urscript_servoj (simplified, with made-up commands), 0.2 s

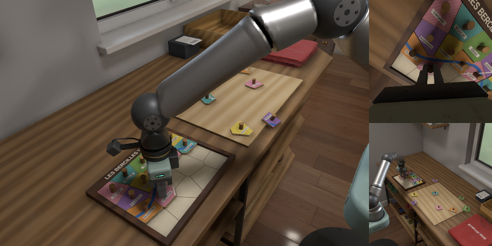R joints -37 48 9 76 -8 57 -1, 502 424 36, 0 0 -100, 75 -67 0, 14. Torso joints 405. Camera 175 723 555, 51 -62 -60, -79 -61 -4
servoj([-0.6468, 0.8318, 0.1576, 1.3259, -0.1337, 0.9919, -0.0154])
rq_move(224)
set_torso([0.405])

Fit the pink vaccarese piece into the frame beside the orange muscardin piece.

servoj([-0.6479, 0.8323, 0.1557, 1.3265, -0.1326, 0.9905, -0.0088])
rq_move(189)
